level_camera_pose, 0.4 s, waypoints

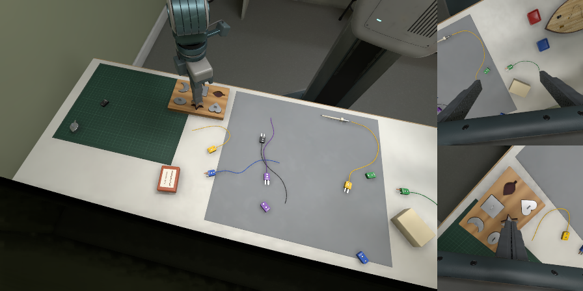R -50 524 405, 0 100 0, 42 0 -91, 0. L 539 388 143, 0 100 0, 88 0 -48, 128. Base. Camera 1359, 2 91 42, 100 -3 0
R487631351500600500542500409000 L635597286500600500588500452128 B500500500

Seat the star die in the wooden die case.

R487632351500600500543500410000
